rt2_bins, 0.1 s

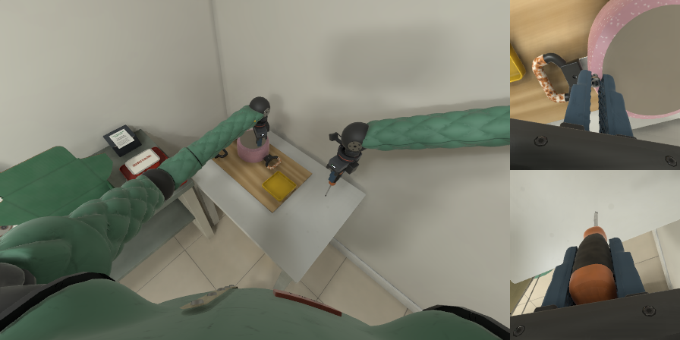R 609 -263 1003, 0 0 -100, 63 -78 0, 29. L 857 43 900, 0 0 -100, 95 31 0, 9. Base. Head 5 53. Camera 139 0 1661, 59 5 -81, 8 -100 0

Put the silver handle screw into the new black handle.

0 128 128 128 128 128 128 255 130 151 128 129 127 123 255 128 128 128 128 128
